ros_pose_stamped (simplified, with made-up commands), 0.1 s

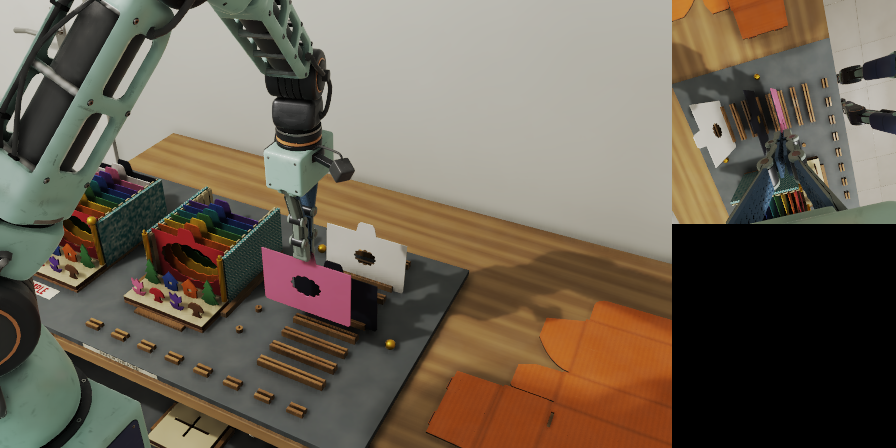R 491 -72 1007, 0 0 -100, -100 1 0, 1. Base. Camera -228 -503 1620, 73 38 -56, 46 -89 0
pose: {position: {x: 0.4909, y: -0.0720, z: 1.0066}, orientation: {x: -0.704, y: 0.710, z: -0.003, w: 0.000}}
gripper: {position: 0.0006}
base: {forward: 0.0000, left: 0.0000, turn_left: 0.000}

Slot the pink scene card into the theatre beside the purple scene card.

pose: {position: {x: 0.5084, y: -0.0421, z: 1.0366}, orientation: {x: -0.705, y: 0.710, z: -0.002, w: 0.000}}
gripper: {position: 0.0000}
